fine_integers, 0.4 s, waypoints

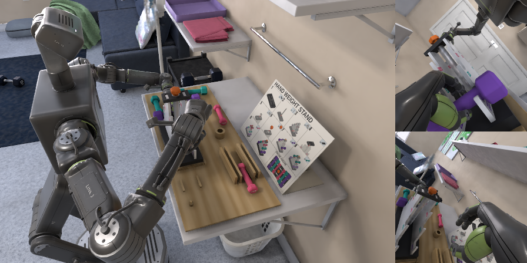R 398 -154 359, 21 42 -88, 40 79 47, 35, tips 15 22 124, 24 72 125, 6 72 125, -10 40 66, -21 39 60. L 398 254 90, 0 -72 -69, 2 69 -72, 23, tips 17 -26 124, 25 -64 125, 6 -64 124, -11 -43 56, -22 -42 51. Base. Camera 195 -856 953, 22 72 -66, 96 -29 -1
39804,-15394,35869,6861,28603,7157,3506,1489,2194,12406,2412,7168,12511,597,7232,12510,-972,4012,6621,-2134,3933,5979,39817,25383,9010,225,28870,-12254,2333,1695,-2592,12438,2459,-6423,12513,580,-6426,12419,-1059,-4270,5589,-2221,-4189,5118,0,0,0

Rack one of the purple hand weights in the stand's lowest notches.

39747,-15495,35876,6863,28600,7160,3527,1562,2264,12408,2419,7125,12529,595,7200,12521,-974,4013,6623,-2116,3933,5991,39777,25350,8922,196,28884,-12208,3453,1643,-1957,12366,2470,-7062,12517,609,-7108,12430,-986,-4225,5635,-2155,-4102,5181,9,-81,-3
